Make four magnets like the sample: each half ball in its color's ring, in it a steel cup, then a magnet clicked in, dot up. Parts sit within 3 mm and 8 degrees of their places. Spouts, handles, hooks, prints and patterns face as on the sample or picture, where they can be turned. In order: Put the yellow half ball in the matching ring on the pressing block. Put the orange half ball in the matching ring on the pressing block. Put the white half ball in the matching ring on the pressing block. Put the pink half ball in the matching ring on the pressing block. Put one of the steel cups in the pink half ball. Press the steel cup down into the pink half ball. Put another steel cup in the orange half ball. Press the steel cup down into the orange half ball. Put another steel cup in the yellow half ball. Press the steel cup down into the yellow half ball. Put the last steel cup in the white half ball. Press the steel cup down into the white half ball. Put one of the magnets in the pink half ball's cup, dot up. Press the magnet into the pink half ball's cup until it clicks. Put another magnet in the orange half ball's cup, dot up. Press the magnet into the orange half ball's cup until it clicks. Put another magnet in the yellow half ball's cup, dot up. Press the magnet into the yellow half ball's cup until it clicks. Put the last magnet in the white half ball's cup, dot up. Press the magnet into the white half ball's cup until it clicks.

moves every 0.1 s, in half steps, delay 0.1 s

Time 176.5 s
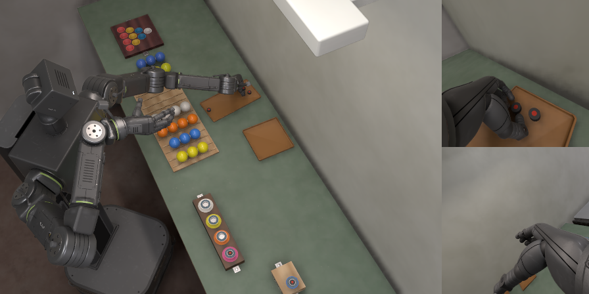C559 R447788457535528590593504463081t513490603i518589604m503590605r489590602l476588586e401794355 L512934585539592503509500400019t514482590i514439591m505463562r492466555l482467550e423878555

Lt501496500i501505500
hold
Li500505500
Lt500498500i500504500
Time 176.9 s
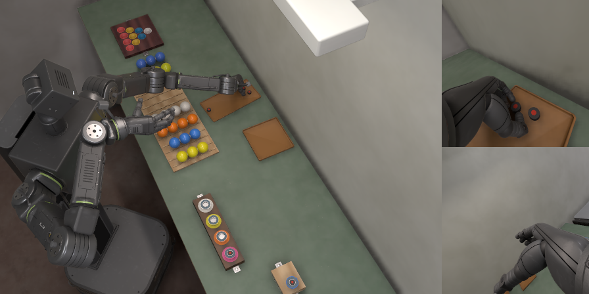C559 R447788457535528590593504463081t513490603i518589604m503590605r489590602l476588586e401794355 L512934585539592503509499400013t515479590i515443591m505463562r492466555l482467550e423878554

Li500504500
Lt500497500i501504500
Lt500496501i501504501
Li500504501
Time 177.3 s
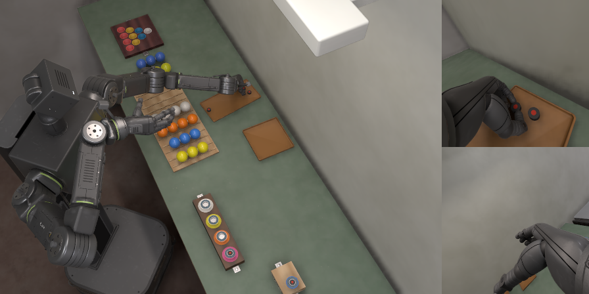C559 R447788457535528590593504463081t513490603i518589604m503590605r489590602l476588586e401794355 L512934585539592503509499400009t515477590i515448591m505463562r492466555l482467550e423878554

Lt499500500i499500500
Lt499498498i500502498m500500499r500500499l500500498
Lm500500497r500500497
Lt500497499i501503499
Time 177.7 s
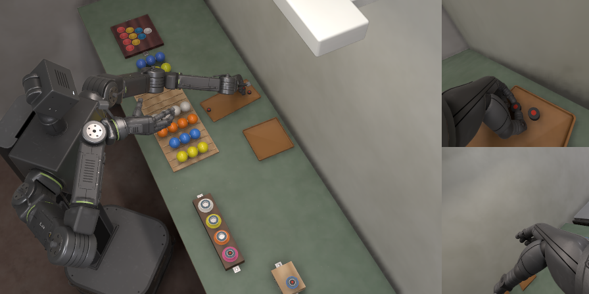C559 R447788457535528590593504463081t513490603i518589604m503590605r489590602l476588586e401794355 L513934585539592503509499400008t515476590i515449591m505463562r492466555l482467550e423878554

Lm500500497l501500498
Lm500500497r500500498
hold
Lm500500498r500500498l500500498
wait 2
L497496499
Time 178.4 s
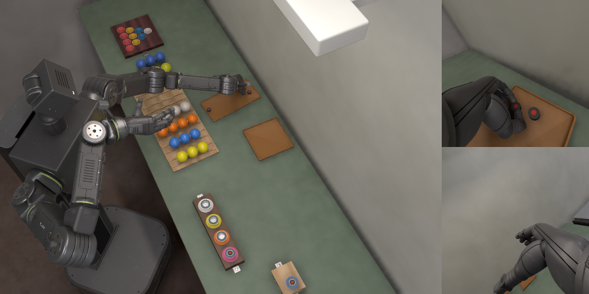C559 R447788457535528590593504463081t513490603i518589604m503590605r489590602l476588586e401794355 L512934585539592503509499400007t515475590i516449591m505463556r492466550l482467546e423878554

L497488499m500500499r499499499l500499499
L497468499500504500500
L498444497500510500500t500499500i500503499
L494416487500520500500m500500501r500500501e474462547
L493400471500532500500l500500501
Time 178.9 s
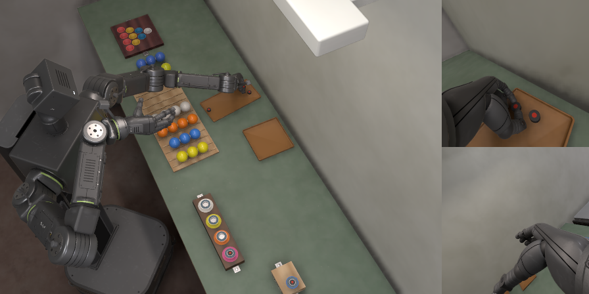C559 R447788457535528590593504463081t513490603i518589604m503590605r489590602l476588586e401794355 L513932585539592502508499400007t515475590i516449592m505463556r491465550l482466545e422876556

L488414440500542500500
L485440411500548500500
L483468393500552500500
L481486387500552500500t500498499e469486519
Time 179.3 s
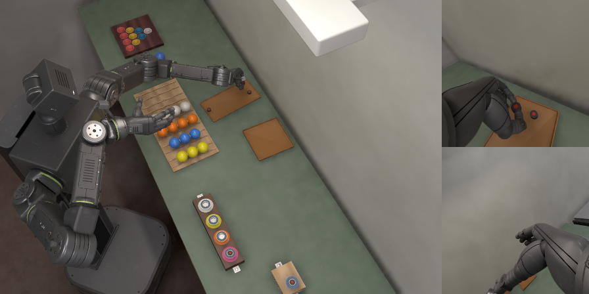C559 R447788457535528590593504463081t513490603i518589604m503590605r489590602l476588586e401794355 L512918580539592496491500400007t515475591i515449592m505463556r492466551l482466546e416870564

L482494389498552501500
L483498393498552501500t500497499i501504499r500500499l501500499
L483500396498554501500m500500499
L482500399498554501500
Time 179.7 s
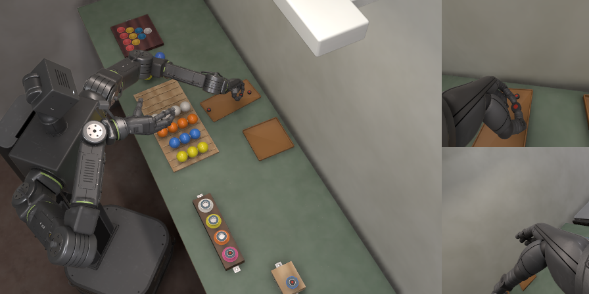C559 R447788457535528590593504463081t513490603i518589604m503590605r489590602l476588586e401794355 L509916560536592485461500408007t515475590i515449592m505463557r492466550l482466546e411868567

L483500400499554498500e492488510
L484500402499552498500e500486510
L485500404499552498500
L485500404498552501500
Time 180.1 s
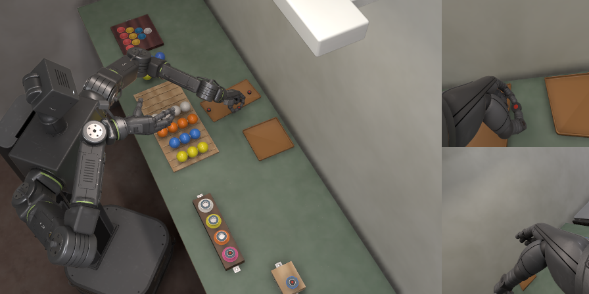C559 R447788457535528590593504463081t513490603i518589604m503590605r489590602l476588586e401794355 L507916544530592475436500423007t515475590i516449592m505463556r492466550l482466545e409867568

L485500404498552501500
L486500401498552501500
L486500401500552500500
L486498401499554498500
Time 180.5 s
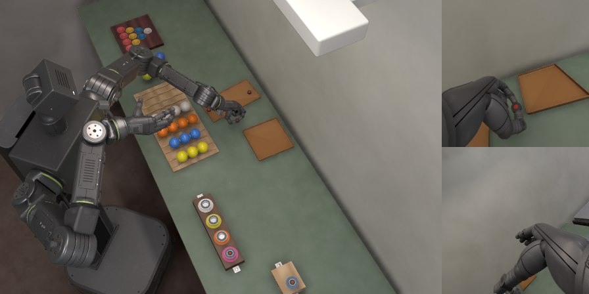C559 R447788457535528590593504463081t513490603i518589604m503590605r489590602l476588586e401794355 L505916529521592468417499444007t515475590i516449592m505463556r492466550l482466545e411865569

L486498398499554498500
L485498396498554501500
L485498389498552501500
L483498386498552501500
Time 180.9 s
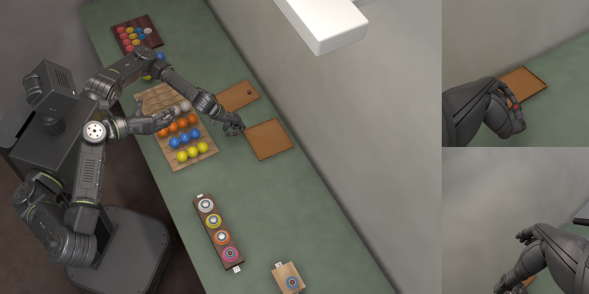C559 R447788457535528590593504463081t513490603i518589604m503590605r489590602l476588586e401794355 L503917513511592463405500470007t515475590i516449592m505463556r492466550l482466545e415865567

L483500379499552498500
L483500371499552498500
L482500363499548498500
L480498354500544500500
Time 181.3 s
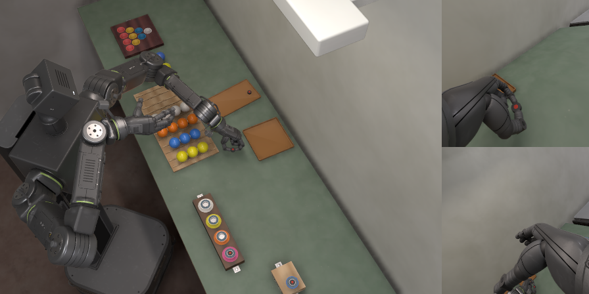C559 R447788457535528590593504463081t513490603i518589604m503590605r489590602l476588586e401794355 L500917495500592461400499498007t515475590i516449592m505463556r492466550l482466545e421869562

L479498348500530500500
L478498346e543562403
L476498347
L476498347t501497499r500499500
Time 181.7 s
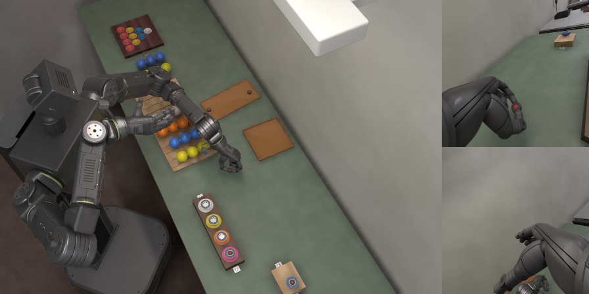C559 R447788457535528590593504463081t513490603i518589604m503590605r489590602l476588586e401794355 L497917471493592462401499516007t515475590i516449592m505463556r492466550l482466545e428878550

L476498347i500504498
L477498349t501498499i500503498m500500501
L475498350l500500501
L475498350r500500501
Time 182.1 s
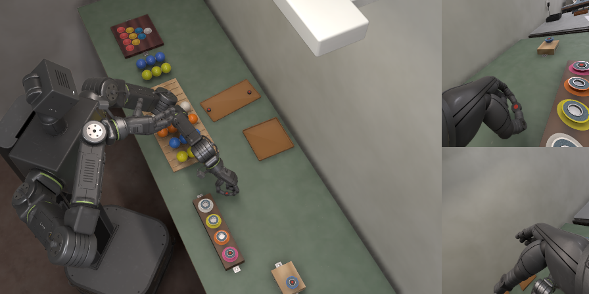C559 R447788457535528590593504463081t513490603i518589604m503590605r489590602l476588586e401793355 L494918447492592462401499517007t516475591i515449592m505463556r492465550l482466545e433888531

L476500357t500497499
L478502368e513510387
L481512390i501504498
L485522414r500500499l500500499
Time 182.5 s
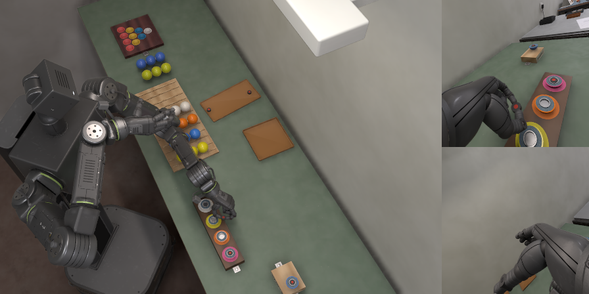C559 R447788457535528590593504463081t513490603i518589604m503590605r489590602l476588586e401793355 L491918424492592462402499517007t516475591i515449592m505463556r492465551l482466546e436892511

L489532445m500500499
L494534470
Li500503499
L497514499m500500501
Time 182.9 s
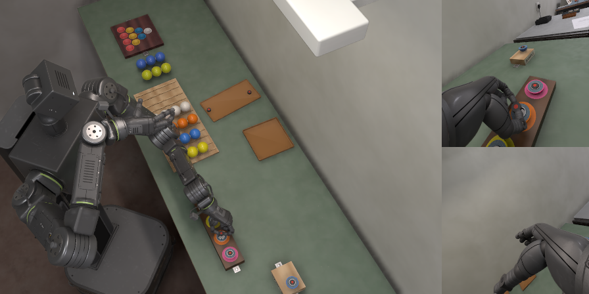C559 R447788457535528590593504463081t513490603i518589604m503590605r489590602l476588586e401793355 L489922413492592462402499517007t516475591i516449591m505463556r492465550l482466545e435892501

L498504501r500500501l500500501
hold
hold
hold
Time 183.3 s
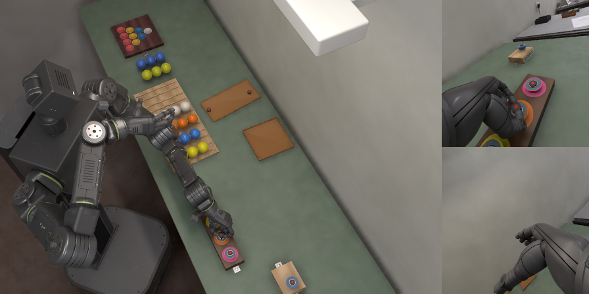C559 R447788457535528590593504463081t513490603i518589604m503590605r489590602l476588586e401793355 L489924412493592462402499517007t516475591i515449592m505463557r492465550l482466545e435893501

hold
hold
L499498503
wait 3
L498502501
L498504501
L498508501
L498506501
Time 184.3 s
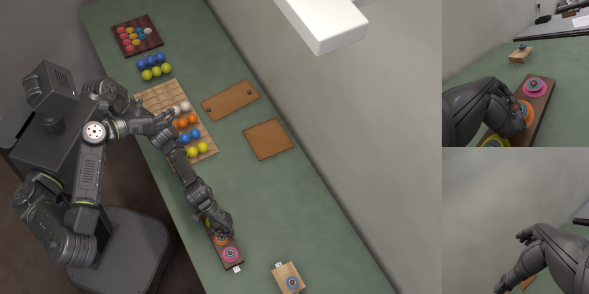C559 R447788457535528590593504463081t513490603i518589604m503590605r489590602l476588586e401793355 L489924413493592462402499517007t516475591i515449592m505463557r492465551l482466546e435893501

L498504501
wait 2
L498500501
hold
L498502501
Lt499498499
hold
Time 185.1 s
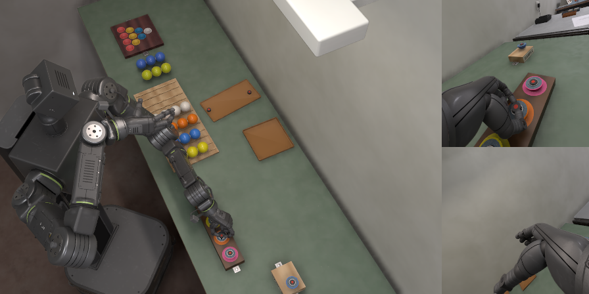C559 R447788457535528590593504463081t513490603i518589604m503590605r489590602l476588586e401793355 L489925413493592462402499517007t516475590i515449592m505463557r492465551l482466546e435893501

hold
Lt499499500i500502500
Lt501500500i500500501
Lt500501500i500499500
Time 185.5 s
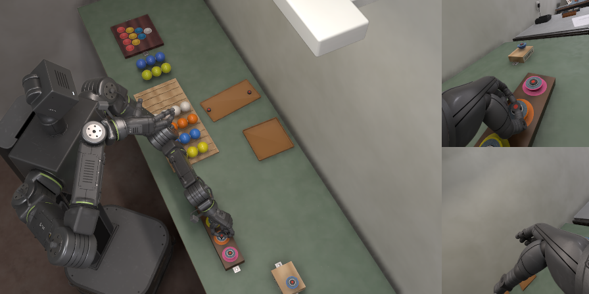C559 R447788457535528590593504463081t513490603i518589604m503590605r489590602l476588586e401793355 L489925413493592462401499517007t515475590i515449592m505463557r492465551l482466546e435893501

Lt500502500i500498500
Lt499503500i499497500
Lt499504500i499496500
hold
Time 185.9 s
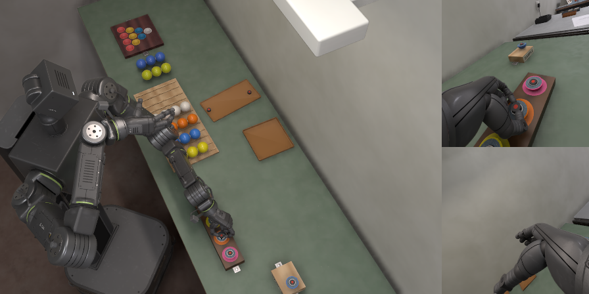C559 R447788457535528590593504463081t513490603i518589604m503590605r489590602l476588586e401794355 L489926413493592462401499517010t516477590i515448591m505463557r492465551l482466546e435893501

Lt500501500i500496501
L498496501t499502500i499494500m500500502r500500501l500500501
L498490501i499494501m500500504r500501503l500501502
L498488501i499495500m500500504r500502503l501501502
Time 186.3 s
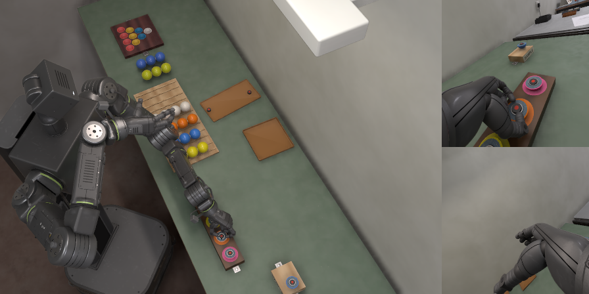C559 R447788457535528590593504463081t513490603i518589604m503590605r489590602l476588586e401793355 L489926413493592462402499517015t515480590i514442591m505463558r492465551l482466546e435893501

Li500499500m500500503r500501503l501501502
Lt499500500i500501500m500500502l501501502
Lt500499500
Lr500500501l500500501
hold
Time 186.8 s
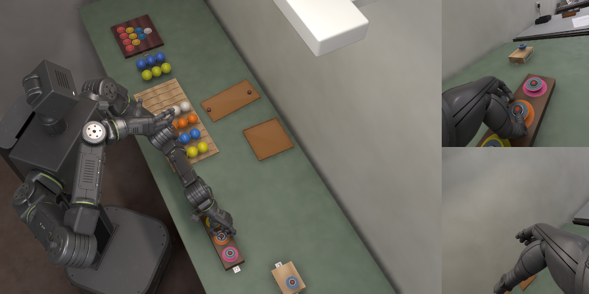C559 R447788457535528590593504463081t513490603i518589604m503590605r489590602l476588586e401793355 L489924413493592462402499517016t514480590i514440592m505463562r492466555l482467550e435893501

hold
L487498502
L473496504
L469498504
L472502505
L481508503
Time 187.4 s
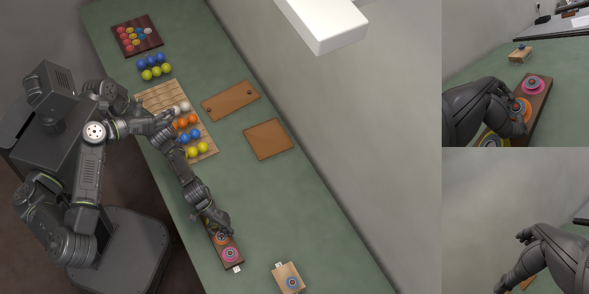C559 R447788457535528590593504463081t513490603i518589604m503590605r489590602l476588586e401793355 L487924413493592462401499517016t514480590i514441592m505463562r492466555l482467550e433894502

L489512502
L494516502
L497518502
hold
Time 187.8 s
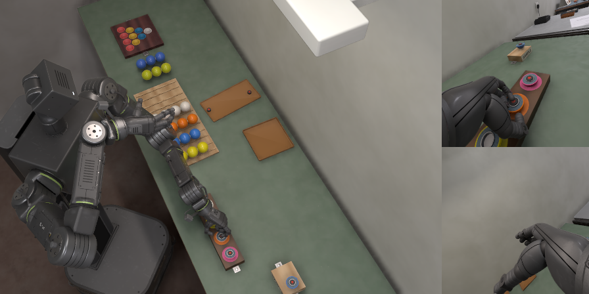C559 R447788457535528590593504463081t513490603i518589604m503590605r489590602l476588586e401793355 L485925413493592462401500517016t514480590i514441591m505463562r492466555l482467550e432895503

hold
Li499500503
L494514502499500503500
hold
Li499499504
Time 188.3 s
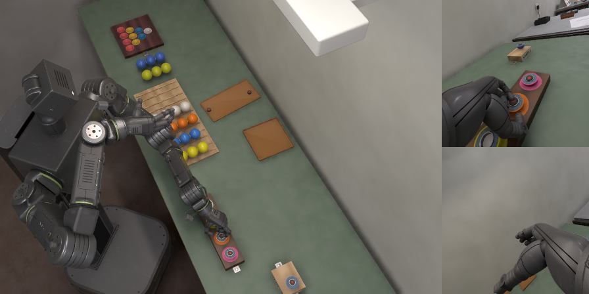C559 R447788457535528590593504463081t513490603i518589604m503590605r489590602l476588586e401794355 L485925413494592461402501517016t514480590i515441590m505463562r492466555l482467550e432895503

L494512502
L494502502
L495488503t499502500i498498504
L498466508i498498504
L501448519i498498503e518486516
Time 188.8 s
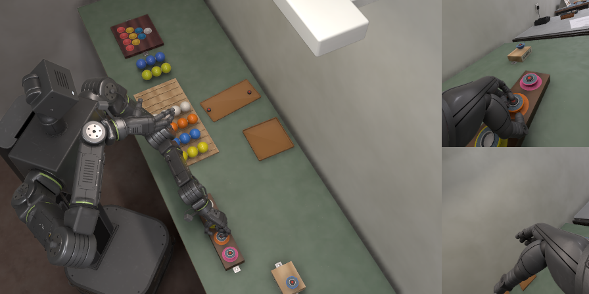C559 R447788457535528590593504463081t513490603i518589604m503590605r489590602l476588586e401794355 L484925413494592461402500517016t514480590i514440591m505463562r492466555l482467550e432895503

L508446555i499499500
L514460595i500501498
L519478627i500501497
L522490642i500501498
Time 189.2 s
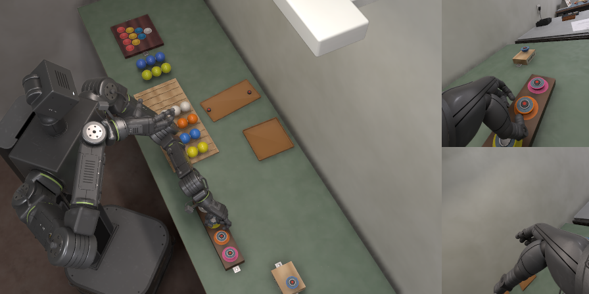C559 R447788456535528590593504463081t513490603i518589604m503590605r489590602l476588586e401793355 L486918420493592462401499517019t513482590i513438594m505463562r492466555l482467550e434893509

L523496648i500500499
L523500648e486462628
L523500648e483452628
L523500648e480442624
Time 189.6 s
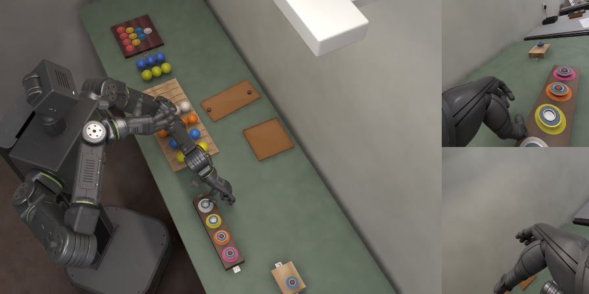C559 R447788457535528590593504463081t513490603i518589604m503590605r489590602l476588586e401793355 L489917443493592461401499517019t513482590i514439592m505463562r492466555l482467550e431890529

L523500648
L523500648500498500500
L522498647499486498500
L521498645499472498500
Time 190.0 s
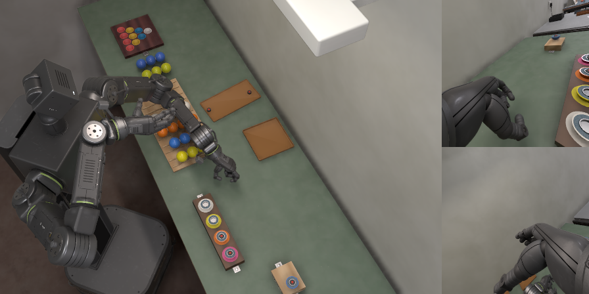C559 R447788457535528590593504463081t513490603i518589604m503590605r489590602l476588586e401794355 L493917467493592461401499517019t513482590i514439592m505463562r492466555l482467550e428880549

L518500637498460497500
L516500627498454497500
L514500616497452495500
L514500609497450495500
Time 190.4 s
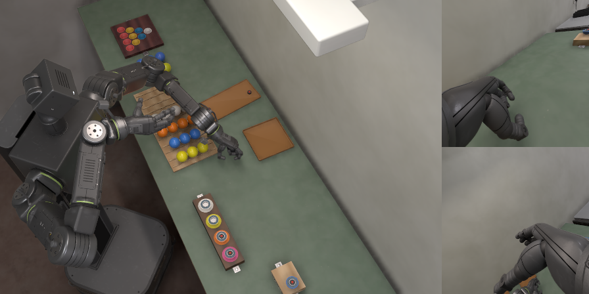C559 R447788457535528590593504463081t513490603i518589604m503590605r489590602l476588586e401794355 L497917489501591459400501499019t513482590i514439592m505463562r492466555l482467550e420871561

L513500605497448495500
L512500600498446497500
L512502596498446497500e461510507
L511502594498446497500e465514502
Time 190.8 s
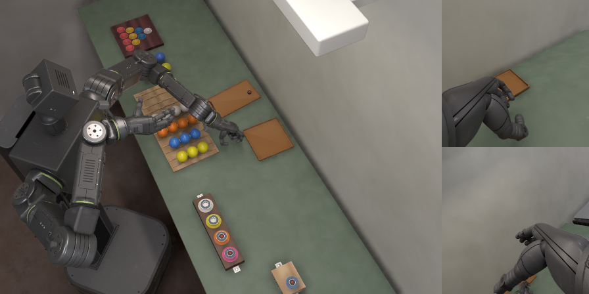C559 R447788457535528590593504463081t513490603i518589604m503590605r489590602l476588586e401794355 L500917507514590459404502472019t513482590i514439592m505463562r492466555l482467550e413869566

L511502591497448495500
L510502590497448495500
L509502588497446495500
L509502588495446496500
